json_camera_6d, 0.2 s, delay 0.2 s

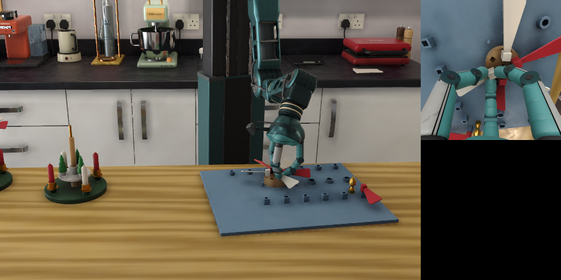R 189 86 1341, -6 93 37, 50 -29 82, 10, tips 0 -13 151, 13 7 152, -10 6 151. Base. Camera 600, 1 -94 -35
{"arm": {"position": [0.189, 0.086, 1.341], "rotation": [-0.865, -0.234, 0.443, 0.497, -0.290, 0.818], "gripper": 0.010, "thumb": [0.000, -0.013, 0.151], "index": [0.013, 0.007, 0.152], "middle": [-0.010, 0.006, 0.151]}, "base": [0.000, 0.000, 0.000]}

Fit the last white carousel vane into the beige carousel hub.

{"arm": {"position": [0.195, 0.085, 1.344], "rotation": [-0.969, -0.146, 0.201, 0.239, -0.326, 0.915], "gripper": 0.000, "thumb": [0.000, -0.004, 0.146], "index": [-0.001, -0.001, 0.144], "middle": [0.001, 0.000, 0.144]}, "base": [0.000, 0.000, 0.000]}
